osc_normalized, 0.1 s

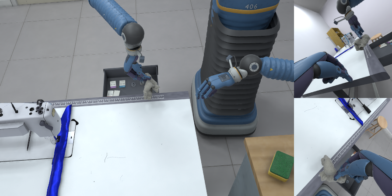R 499 -512 218, -3 56 -83, 7 -83 -56, 0, tips 17 30 144, 17 45 143, 6 37 68, -9 35 58. L 575 -270 179, 9 -48 -87, -42 78 -47, 3, tips 17 -28 144, 15 -61 143, 6 -33 80, -8 -32 70. Camera 1383 -429 1148, -64 -6 -77, -3 100 -5

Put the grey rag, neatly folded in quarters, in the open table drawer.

[0.107, 0.059, -0.001, -0.014, 0.000, -0.005, 0.99, 0.000, 0.000, 0.000, 0.000, 0.000, 0.000, 0.000, 0.000, 0.000, 0.000, 0.000, 0.000, 0.000, 0.001, 0.000, 0.000, 0.000, 0.000, 0.93, 0.000, 0.000, 0.000, 0.000, 0.000, 0.000, 0.000, 0.000, 0.000, 0.000, 0.000, 0.000]
